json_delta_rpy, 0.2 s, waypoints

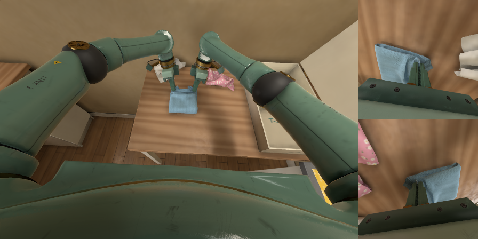R 566 -52 41, -21 17 -96, -98 -1 21, 3. L 564 59 42, -20 -17 -96, 98 -1 -21, 4. Base. Head 3 64. Camera 137 3 531, 44 3 -90, 6 -100 0

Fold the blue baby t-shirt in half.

{"right": {"position": {"x": 0.7, "y": 0.0, "z": 0.0}, "rotation": {"roll": 0.0, "pitch": -0.4, "yaw": 0.0}}, "left": {"position": {"x": 0.8, "y": 0.1, "z": 0.2}, "rotation": {"roll": 0.1, "pitch": -0.7, "yaw": 0.0}, "grip": 0.00}}
